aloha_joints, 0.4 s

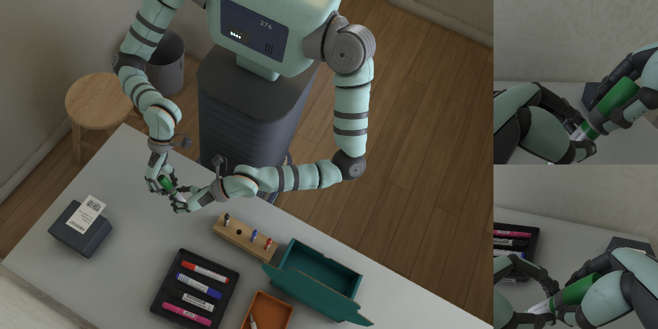R joints 37 22 -40 110 51 -103 120, 473 -19 170, 1 51 -86, 93 -32 -18, 19, tips 13 24 105, 18 55 105, 4 54 105. L joints 29 33 -45 102 42 -34 86, 474 2 143, -1 -84 -54, -100 1 0, 16, tips 12 -24 105, 17 -52 106, 2 -53 105. Torso joints 301. Base. Camera 803 296 1181, -44 -15 -89, -48 87 9
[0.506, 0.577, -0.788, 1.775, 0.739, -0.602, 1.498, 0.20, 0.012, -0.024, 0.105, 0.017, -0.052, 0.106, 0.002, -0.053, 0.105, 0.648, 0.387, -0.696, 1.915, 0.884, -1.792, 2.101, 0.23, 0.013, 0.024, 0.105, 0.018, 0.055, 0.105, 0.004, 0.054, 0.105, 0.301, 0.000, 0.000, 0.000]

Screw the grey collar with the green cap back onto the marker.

[0.506, 0.576, -0.788, 1.776, 0.738, -0.602, 1.498, 0.01, 0.015, -0.042, 0.099, 0.017, -0.037, 0.101, 0.003, -0.051, 0.104, 0.638, 0.481, -0.737, 1.938, 0.820, -1.520, 1.838, 0.30, 0.013, 0.021, 0.104, 0.019, 0.059, 0.105, 0.004, 0.059, 0.105, 0.301, 0.000, 0.000, 0.000]
